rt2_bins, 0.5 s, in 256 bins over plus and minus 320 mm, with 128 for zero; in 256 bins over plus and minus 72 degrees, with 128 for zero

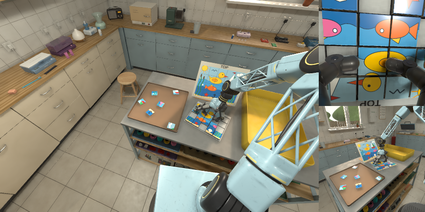R 620 -89 19, -18 22 -96, 48 87 11, 41, tips 0 -32 158, 30 116 164, 0 32 160, -30 116 164. Base. Camera 15 214 844, 62 8 -78, 14 -99 0

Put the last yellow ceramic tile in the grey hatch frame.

0 128 128 128 128 128 128 174 128 126 128 128 128 128 128 130 129 128 128 128 128 128 128
